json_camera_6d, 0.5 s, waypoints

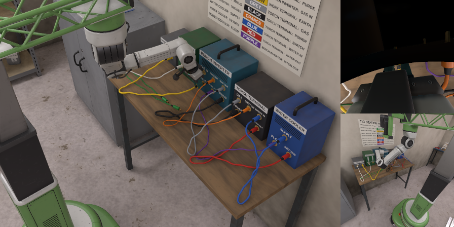R 143 -146 1911, 31 55 78, 56 55 -62, 20. Base. Camera 2085, -2 -73 -68
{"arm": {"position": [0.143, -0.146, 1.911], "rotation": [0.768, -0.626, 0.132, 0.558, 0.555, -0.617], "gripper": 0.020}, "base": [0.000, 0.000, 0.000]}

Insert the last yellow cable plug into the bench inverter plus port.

{"arm": {"position": [0.152, -0.151, 1.915], "rotation": [0.766, -0.629, 0.129, 0.559, 0.554, -0.617], "gripper": 0.000}, "base": [0.000, 0.000, 0.000]}
